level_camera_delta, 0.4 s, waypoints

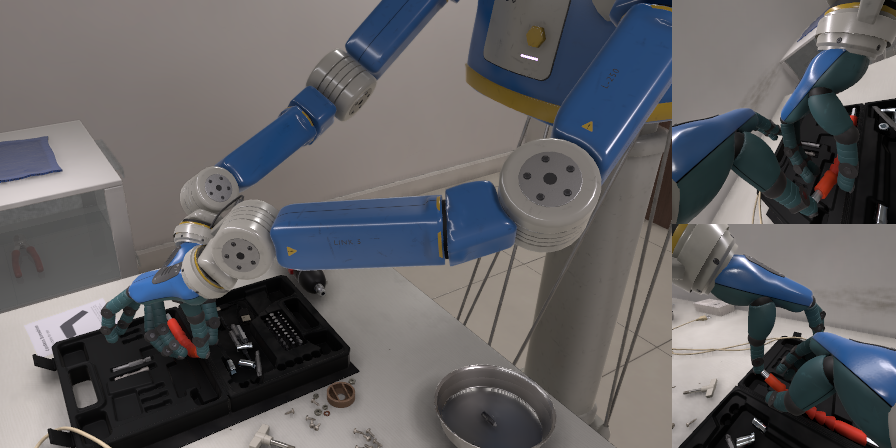R -192 549 663, 38 76 -52, -81 1 -59, 30, tips 15 24 124, 21 69 125, 4 69 125. L -231 525 639, -18 98 3, 97 18 -15, 96, tips 15 11 123, 21 -104 125, 4 -106 125. Base. Camera 620, 0 48 88, 100 0 0

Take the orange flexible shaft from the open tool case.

R503507496500500500499t500500500i500500500m500500501 L500501500500500500500t501500500i500498500m500501500 B500500500
